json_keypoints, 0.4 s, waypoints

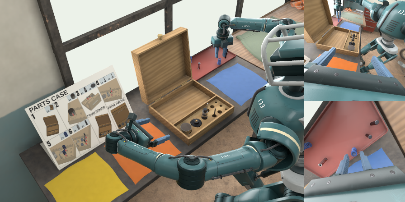R 418 -489 866, 0 0 -100, -80 -60 0, 33. L 469 245 981, -38 -85 -37, -91 41 0, 110. Base. Camera 99 956 1907, 34 -63 -69, -90 -43 -5
{"right": {"points": [418.6, -489.4, 985.6, 439.4, -473.3, 865.6, 397.0, -505.3, 865.7]}, "left": {"points": [514.6, 347.0, 1025.9, 410.0, 271.7, 981.1, 528.8, 218.8, 981.3]}, "base": [0.0, 0.0, 0.000]}

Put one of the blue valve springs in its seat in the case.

{"right": {"points": [419.0, -488.6, 981.6, 439.4, -473.3, 861.4, 397.0, -505.3, 861.8]}, "left": {"points": [513.8, 347.4, 1025.1, 409.2, 272.2, 980.3, 527.9, 219.2, 980.5]}, "base": [0.1, 0.3, 0.000]}
